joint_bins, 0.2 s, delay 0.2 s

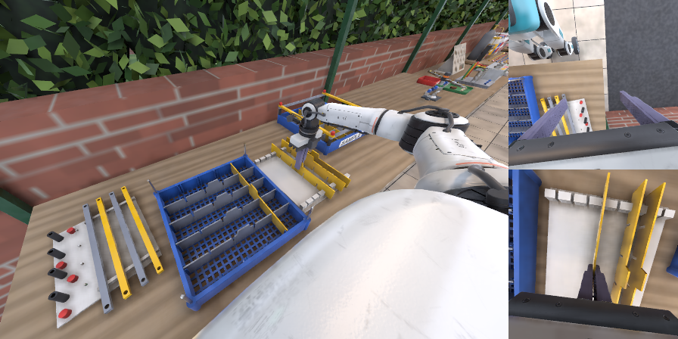R joints 59 74 -68 76 -96 79 5, 441 -546 49, 1 0 -100, -6 -100 0, 3. L joints 122 78 -97 116 107 -109 41, 350 370 298, 0 0 -100, 0 100 0, 128. Torso joints 387. Base. Head -38 44. Camera 134 -51 559, 56 -45 -70, -62 -78 0

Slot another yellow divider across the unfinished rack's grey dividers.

139 132 134 133 128 146 129 1 128 128 128 128 128 128 128 255 128 128 128 128 128 128
